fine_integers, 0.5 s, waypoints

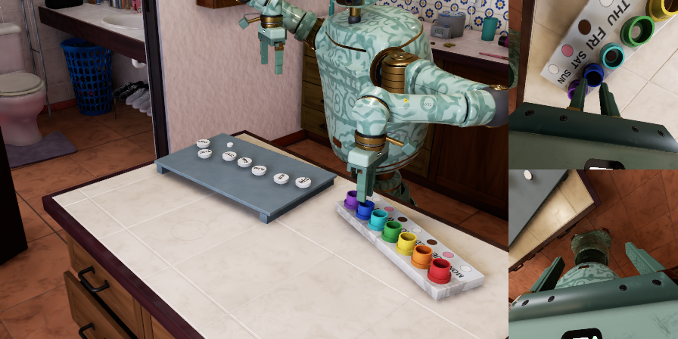R 354 -97 224, 0 0 -100, 0 -100 0, 110. L 361 511 83, 0 0 -100, 84 55 0, 23. Base. Camera 974 1478 701, -30 -84 -44, -94 34 -1
35444,-9674,22443,31407,10,-32,11000,36085,51055,8286,14892,27597,-29,2339,0,0,0

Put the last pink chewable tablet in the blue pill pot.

35445,-9672,22442,31408,11,-32,11000,36451,50304,8785,14910,27605,-47,2339,-7,16,-1
